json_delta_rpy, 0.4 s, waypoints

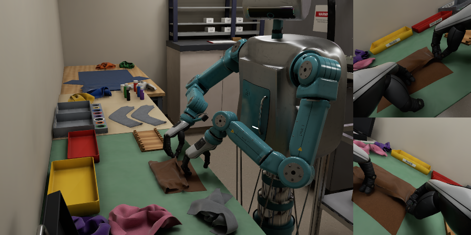R 402 -111 28, 5 29 -96, 100 -1 5, 0, tips 16 43 123, 21 56 125, 4 54 124. L 354 15 25, -17 -29 -94, -99 1 17, 50, tips 15 -15 124, 22 -80 126, 4 -79 125. Base. Camera 749 1102 589, -27 -91 -31, -96 28 0

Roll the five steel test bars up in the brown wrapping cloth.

{"right": {"position": {"x": 2.0, "y": 3.4, "z": -7.9}, "rotation": {"roll": -7.6, "pitch": -7.4, "yaw": -0.4}, "thumb": {"thumb_x": 0.8, "thumb_y": 7.4, "thumb_z": -2.7}, "index": {"index_x": -0.7, "index_y": -7.8, "index_z": -3.0}, "middle": {"middle_x": 0.0, "middle_y": 1.4, "middle_z": -0.1}}, "left": {"position": {"x": 0.1, "y": 0.2, "z": 20.7}, "grip": 0.53, "thumb": {"thumb_x": 0.6, "thumb_y": 1.6, "thumb_z": 0.0}, "index": {"index_x": 0.0, "index_y": -0.1, "index_z": 0.0}, "middle": {"middle_x": 0.0, "middle_y": -1.0, "middle_z": 0.0}}, "base": {"forward": -0.1, "left": -0.3, "turn_left": 0.0}}
